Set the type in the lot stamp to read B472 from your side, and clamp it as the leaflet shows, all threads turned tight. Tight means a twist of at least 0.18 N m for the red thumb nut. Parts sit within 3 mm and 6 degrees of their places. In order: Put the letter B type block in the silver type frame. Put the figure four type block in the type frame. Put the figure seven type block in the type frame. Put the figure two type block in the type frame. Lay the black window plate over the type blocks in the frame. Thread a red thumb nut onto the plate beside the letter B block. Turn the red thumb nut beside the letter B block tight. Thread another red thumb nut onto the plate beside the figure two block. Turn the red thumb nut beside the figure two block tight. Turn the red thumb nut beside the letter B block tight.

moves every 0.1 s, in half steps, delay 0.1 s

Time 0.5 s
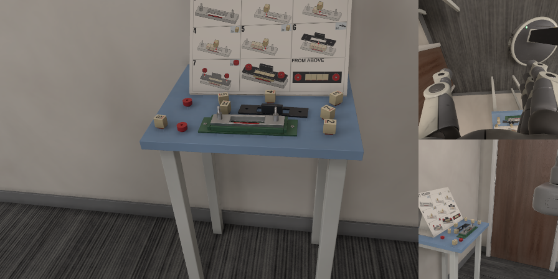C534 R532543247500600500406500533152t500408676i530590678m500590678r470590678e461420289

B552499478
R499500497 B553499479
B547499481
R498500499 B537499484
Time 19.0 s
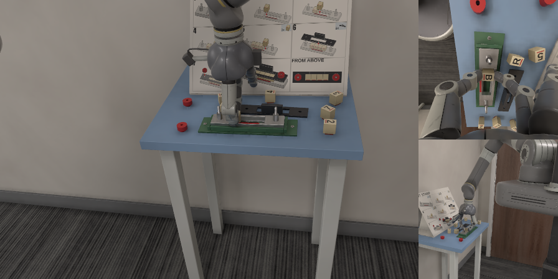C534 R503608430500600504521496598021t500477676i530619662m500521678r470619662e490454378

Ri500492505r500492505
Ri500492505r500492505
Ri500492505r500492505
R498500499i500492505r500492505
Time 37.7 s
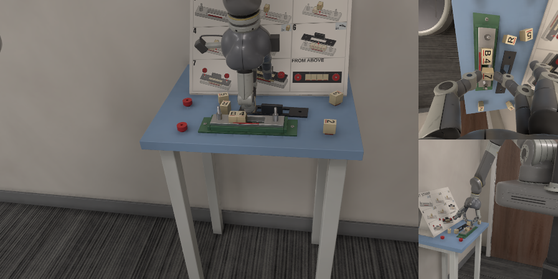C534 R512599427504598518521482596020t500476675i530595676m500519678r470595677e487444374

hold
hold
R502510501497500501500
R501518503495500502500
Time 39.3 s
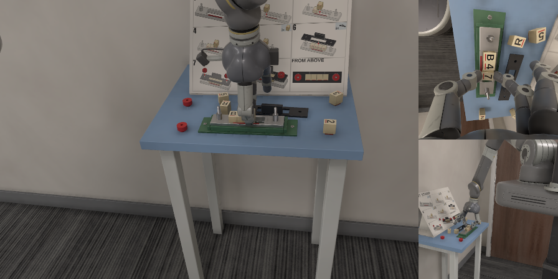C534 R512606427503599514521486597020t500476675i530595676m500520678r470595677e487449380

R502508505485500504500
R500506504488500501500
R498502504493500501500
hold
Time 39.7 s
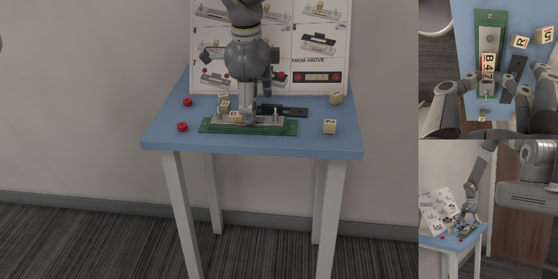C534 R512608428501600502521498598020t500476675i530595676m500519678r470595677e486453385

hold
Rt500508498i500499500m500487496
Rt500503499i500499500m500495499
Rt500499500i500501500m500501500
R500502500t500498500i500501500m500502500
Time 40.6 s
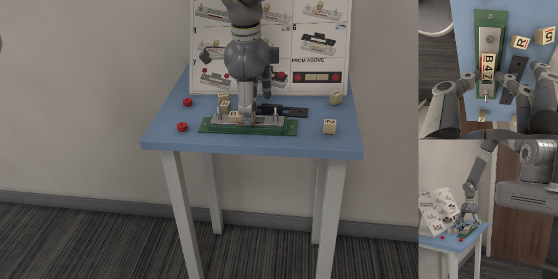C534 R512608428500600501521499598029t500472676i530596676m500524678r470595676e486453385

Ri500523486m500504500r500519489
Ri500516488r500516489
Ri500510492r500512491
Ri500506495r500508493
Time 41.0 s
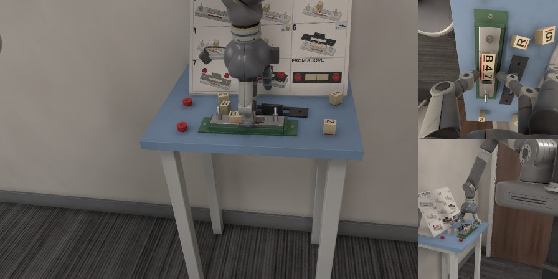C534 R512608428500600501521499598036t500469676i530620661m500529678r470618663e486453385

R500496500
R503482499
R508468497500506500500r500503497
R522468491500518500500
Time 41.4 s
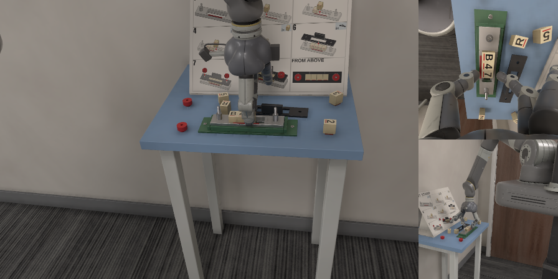C534 R513605428500600501522499598036t500469676i530625657m500529678r470622660e485452385

R538480488502532501500
R550492485502548501500r500504496
R553496484500562500500
R549498487501572498500
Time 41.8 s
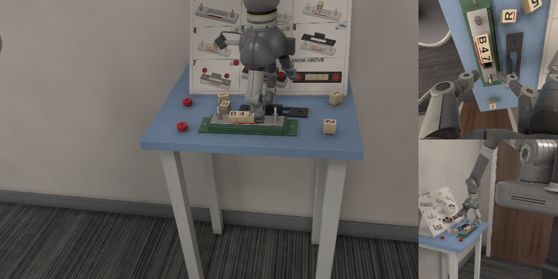C534 R521601425501600502550498587036t500469676i530624657m500529678r470622659e486450382

R547498488501576498500
R547498488501578498500e502510505
R546498485501578498500
R547498486501578498500
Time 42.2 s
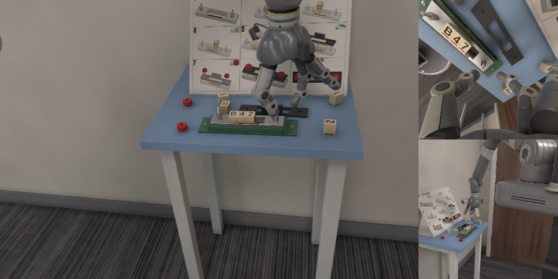C534 R532601422502600501590497544036t500469676i530624657m500529678r470622659e486452383

R549496487501576498500
R549498487499568497500
R550498485499558497500
R550496485501544498500
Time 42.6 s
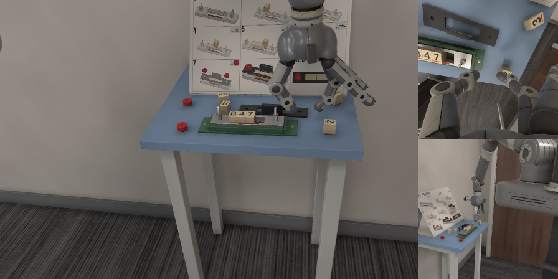C534 R543601419503600499599496490036t500469676i530624657m500529678r470622659e486455386

R549498487501528498500
R542502488501514498500
R534506490
R520504492
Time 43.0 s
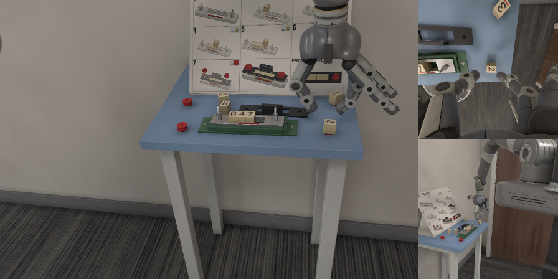C534 R553601416504600499596496471036t500469676i530624657m500529678r470622659e488460386

hold
hold
R499500502
R499502502
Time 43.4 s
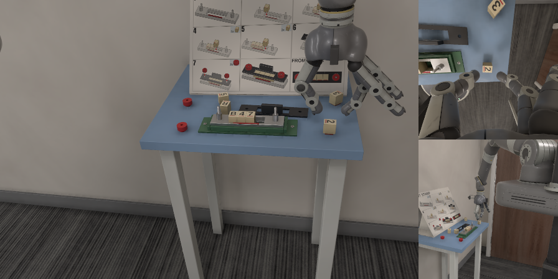C534 R554601415504600499596496471036t500469676i530624657m500529678r470622659e489462385

R500512500
R500524500
R500532500
R499532502
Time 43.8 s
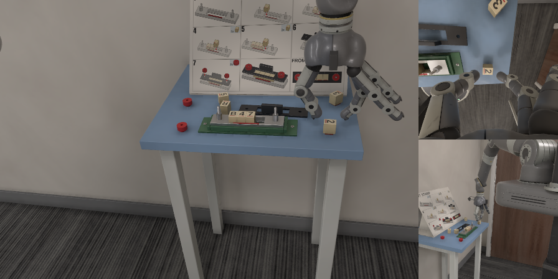C534 R554605415504600499596496471036t500469676i530624657m500529678r470622659e490464385

R498526499
R500518500
hold
hold
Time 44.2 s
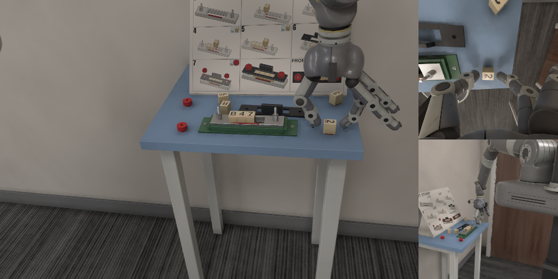C534 R554610415504600499596496471036t500469676i530624657m500529678r470622659e491469386

hold
hold
R500500500t500504500m500495500r500503497
hold
Rt500504500m500495500
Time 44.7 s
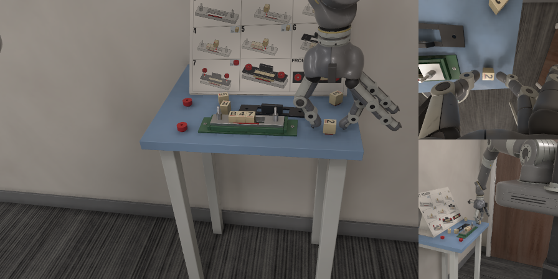C534 R554610415504600499596496471033t500471676i530624657m500527678r470622660e491469386

Rt500504500m500494500r500503497
Rt500504500m500495500
Rt500504500m500494500
Rt500501500m500498499
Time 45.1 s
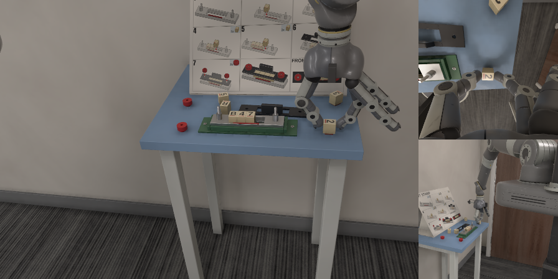C534 R554610415504600499596496471024t500475676i530624657m500522679r470621661e491469386

Rt500504499i500499501m500491497r500502498
Rt500508497i500495505m500485494r500499501
Rt500511496i500492507m500482493r500495504
R500496500i500492507r500493505
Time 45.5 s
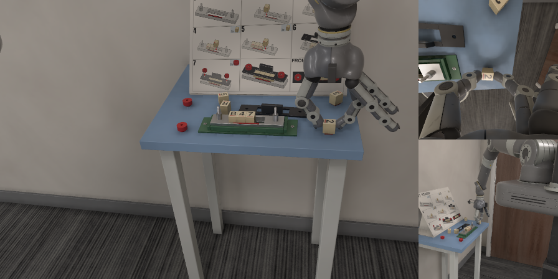C534 R554610415504600499596496471022t500475676i530623658m500520678r470619662e491469386

R500478500t500511496i500492506m500482493r500492506
R500456500498496499500i500491506r500492506
R500442500498482499500i500493505r500492505
R495438502499466497500i500492505r500495503
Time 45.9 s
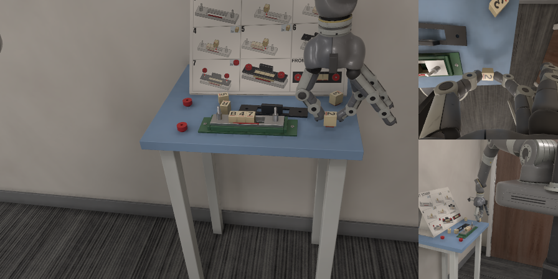C534 R554603416505600499596495474020t500476675i530611668m500520678r470610669e490465386

R479446505500450496500i500492505r500499501
R462458510500436496500i500495503r500497502
R449476512500426496500i500495502
R444492514501422494500i500497502r500499501
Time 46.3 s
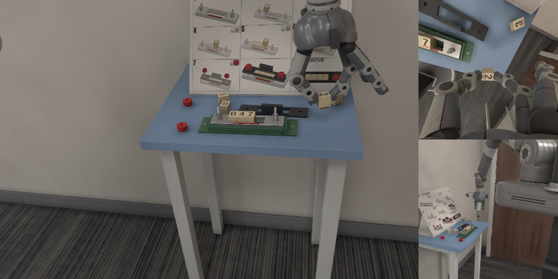C534 R549593417509600502598491516020t500476675i530604672m500520678r470606672e487451382

R442500513503420495500i500496502r500500499
R441500515503420495500i500496502r500501499e506476461
R441500515504422496500i500498501e511482456
R441500515505424498500i500498500r500496502
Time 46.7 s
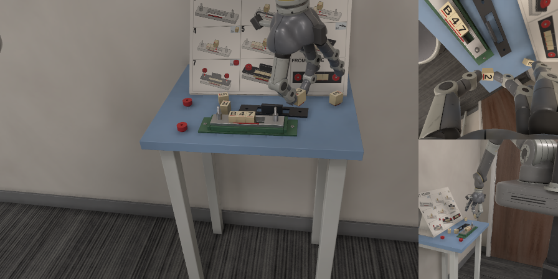C534 R536592421510599510570486570020t500476675i530598675m500520678r470604672e486444376

R441500515505432498500
R441502515504444500500i500498501
R443514516504460500500i500497501r500496502
R451526513502476501500
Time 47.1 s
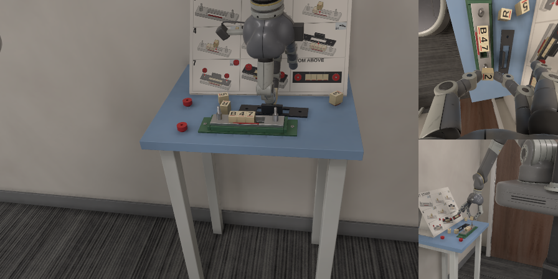C534 R523593424506598517529482594020t500476675i530597675m500520678r470601674e488442369

R471536508500488500500
R492536503r500498501
R499522497
R501506498
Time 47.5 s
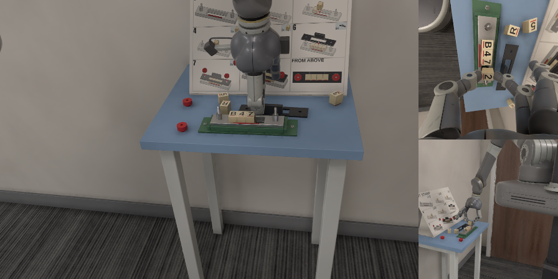C534 R517600426504598518521482596020t500476675i530594676m500520678r470598675e489445372

hold
hold
R499510502499500502500
R499518502496500503500
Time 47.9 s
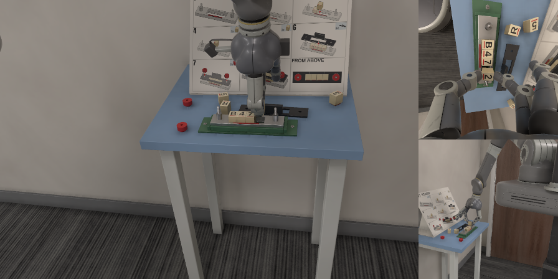C534 R517600426504598518521482596020t500476675i530594676m500520678r470597676e489446372

R499518502
R497514501
R497510501
R498508499
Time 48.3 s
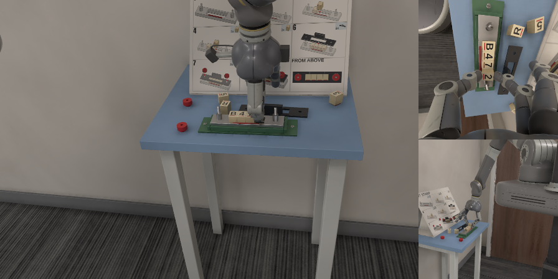C534 R517604426503599516521483596020t500476675i530594676m500520678r470597676e490449373

R498506499
R498504499
R499504497
R499504497
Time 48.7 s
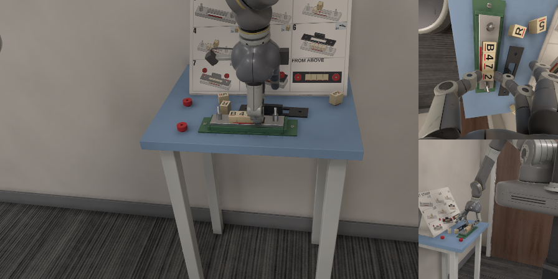C534 R517605426503599516521483596020t500476675i530594676m500520678r470597676e490450374

R500504500496500500500
R499504502493500501500
R500506504487500503500
R500508504485500504500
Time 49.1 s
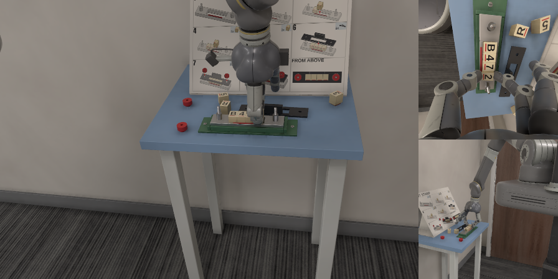C534 R517606426502599513521487597020t500476675i530594676m500520678r470597676e490451376

R500508504486500502500
R500504504488500501500
hold
R499500502
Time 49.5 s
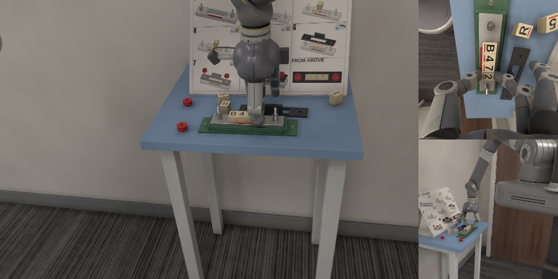C534 R517608427501600503521497598020t500476675i530594676m500520678r470597676e488454382

hold
hold
R500500500499500502500t500506498m500491497
Rt500501500m500499500
Rt500498500m500501500
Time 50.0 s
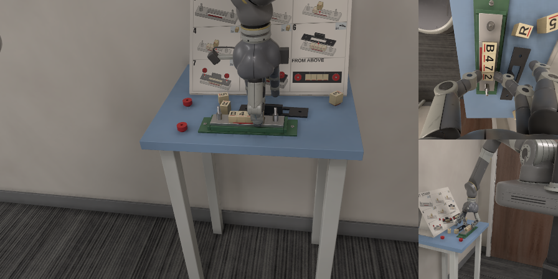C534 R517608427501600503521497598020t500476675i530594676m500520678r470597676e488454382

Rt500497500m500503500
Rt500496500m500504500
Rt500494500i500509496m500507500r500508496
Rt500496500i500519490r500516490
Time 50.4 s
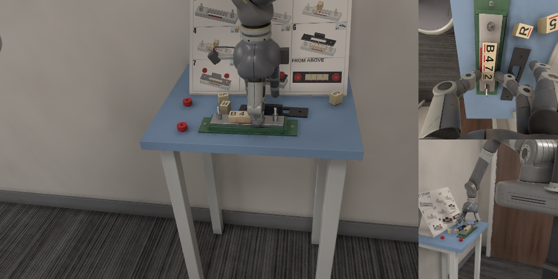C534 R517608427500600503522497598026t500473675i530594676m500522678r470597676e488454382

Rt500498500i500520489r500516490
Ri500518488r500515490
Ri500513490r500513490
Ri500509492r500510492
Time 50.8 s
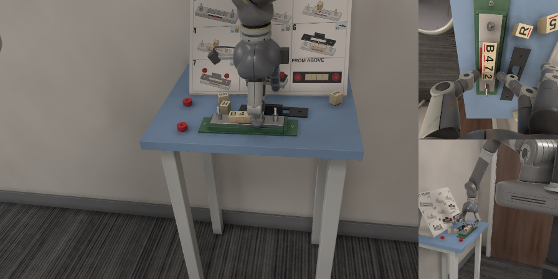C534 R517608427500600503521497598036t500469676i530615665m500529678r470614666e488454382

Ri500506495
R500494500500504500500r500505496
R500482500501510498500r500504496
R500476500501526498500
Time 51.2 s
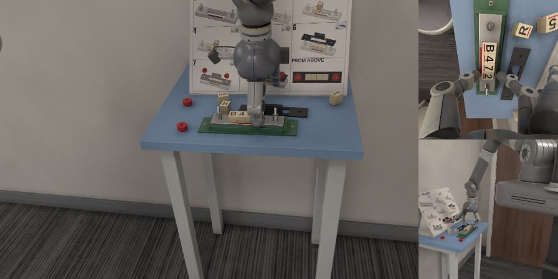C534 R517607427500600503523497597036t500469676i530624657m500529678r470622659e488454382

R498478499502546501500
R501480503503564499500
R502482505504576497500
R502484505502584496500
